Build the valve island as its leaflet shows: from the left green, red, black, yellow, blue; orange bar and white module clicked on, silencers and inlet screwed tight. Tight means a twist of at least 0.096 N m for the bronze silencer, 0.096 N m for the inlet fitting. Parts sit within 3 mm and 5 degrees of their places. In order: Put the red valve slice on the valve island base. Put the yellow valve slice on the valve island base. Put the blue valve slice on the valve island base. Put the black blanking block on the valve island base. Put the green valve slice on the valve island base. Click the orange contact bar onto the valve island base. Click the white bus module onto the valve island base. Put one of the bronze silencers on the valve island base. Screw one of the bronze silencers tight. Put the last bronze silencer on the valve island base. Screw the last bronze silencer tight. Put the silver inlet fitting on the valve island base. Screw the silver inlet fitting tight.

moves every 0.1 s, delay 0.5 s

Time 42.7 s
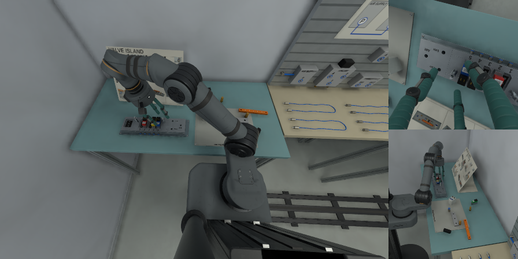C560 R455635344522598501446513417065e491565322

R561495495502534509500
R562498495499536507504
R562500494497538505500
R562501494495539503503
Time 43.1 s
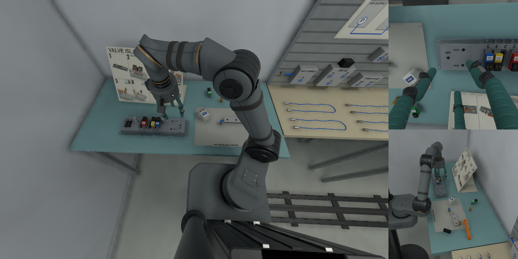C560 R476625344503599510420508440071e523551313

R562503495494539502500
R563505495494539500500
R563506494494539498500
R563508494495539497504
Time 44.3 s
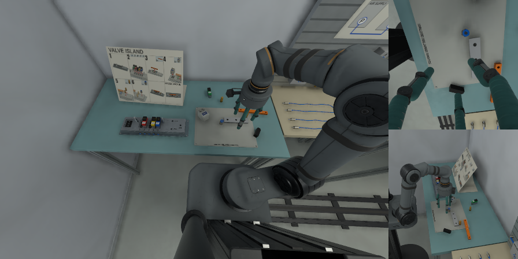C560 R559630337506600499453503588081e574540285

R518518499498507497500
R510512500499504498500
hold
hold
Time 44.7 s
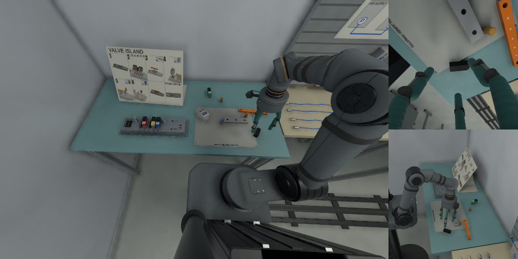C560 R582640335513598487492514599081e578542290

hold
hold
R501504500501500502500
R502508499502500504500
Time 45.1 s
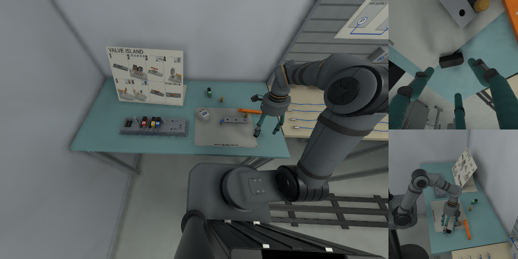C560 R589647334514597482503518598081e580546297

R501513498501500503500
R500516498
R499515500
R499511500
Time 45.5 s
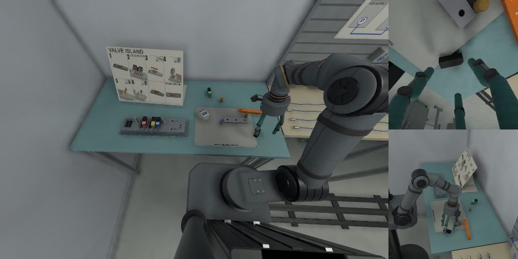C560 R589647334515597482503517598081e580546297

hold
R500501499
hold
R500500500500500500476
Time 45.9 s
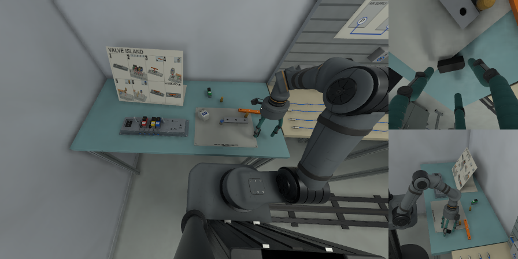C560 R590653334511598483502517599081e582547297

hold
hold
hold
hold
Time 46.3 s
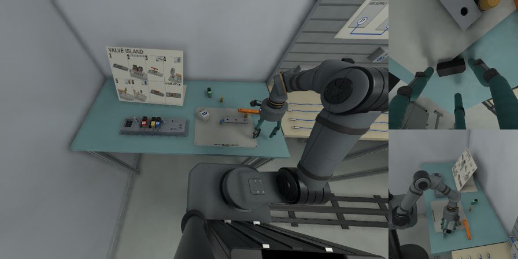C560 R589655334511598483502517599081e582548299

hold
hold
hold
R500500500500500500490
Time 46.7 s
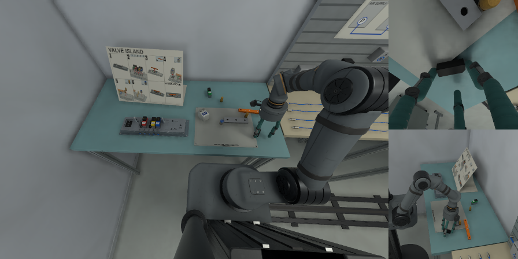C560 R589655334511598483502517599066e582548299

hold
hold
hold
hold
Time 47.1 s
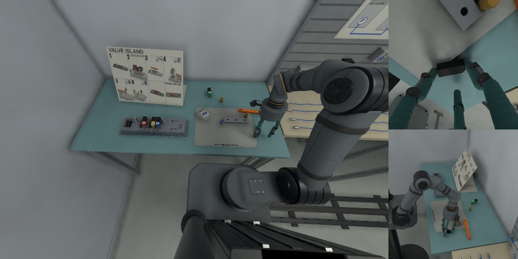C560 R589655334511598483502517599065e582548299

R498487500501498501500
R493474501502494502500
R478466502503486504500
R463463504504478506500
R452466505504472507500
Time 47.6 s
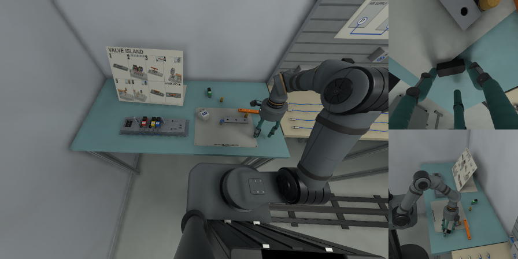C560 R589655334511598483502517599065e582548299

R445473505504467507500
R442479506504463506500
R440483506504461505500
R438486505503458504500e487501504
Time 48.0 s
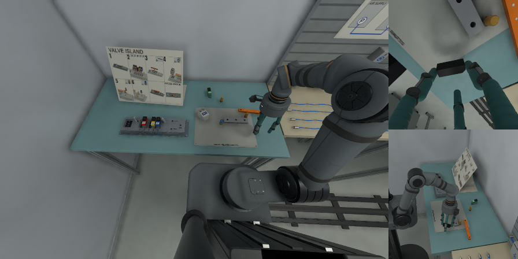C560 R583644334509599489486512598065e580544292

R438488505504455503500
R438490505504453501500
R438492507505453500500
R437494507506452500500
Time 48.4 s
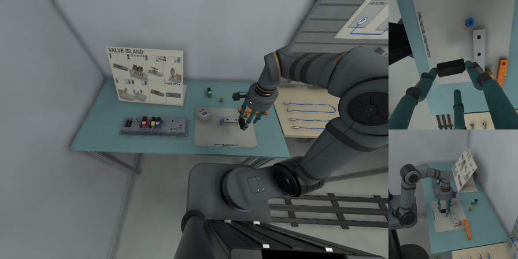C560 R559632336503600500438502578065e576540284

R437495505506451500500
R437496505507452500500
R437497506507452500500
R437498506507452501500
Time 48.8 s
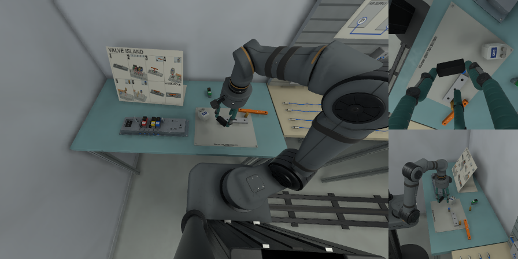C560 R531627338500600507402498520065e569540288

R437500505508454503500
R437501505508456504500
R437502505507457504500e469511515
R437504505506459504500e466514517
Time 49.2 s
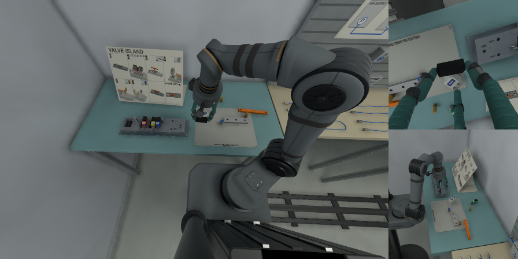C560 R503624340493599514415501448065e558541296

R437506505505462505500
R439509505504466505500
R442511505503471504500
R451514504502477503500
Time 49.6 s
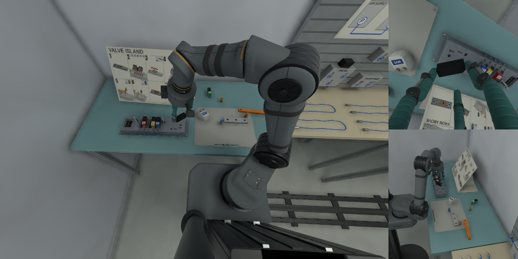C560 R475624342480597515469508405065e544543303

R462516504501483502500
R477515503501490502500
R489514502501495502500
R497508502
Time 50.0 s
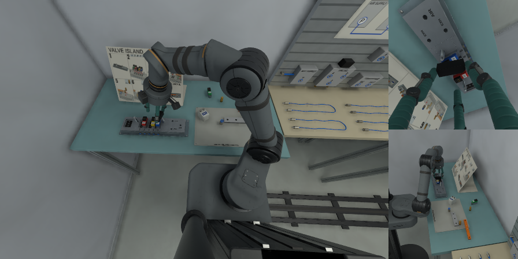C560 R448628343468595506524514404065e527550312

hold
R501501501500500500500
hold
hold
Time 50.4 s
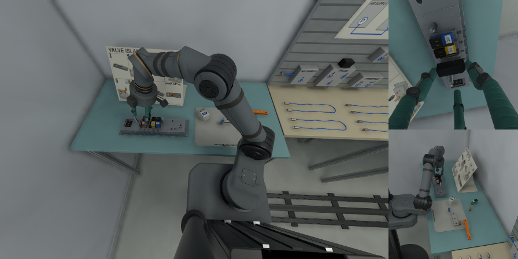C560 R433634343466594500545517412065e512557319

hold
R500506500
R500513500499500499500
R500517500499499499500
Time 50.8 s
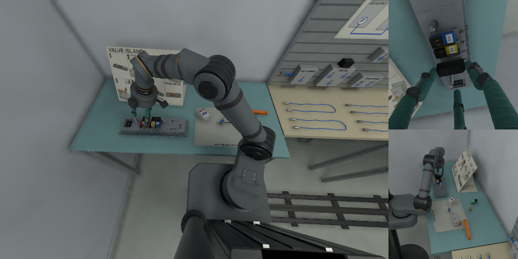C560 R433636344465594500546517413065e512558319

R500517501500499499500
R500515500500499499500
R499513499
R500510500500500499500
R500507500
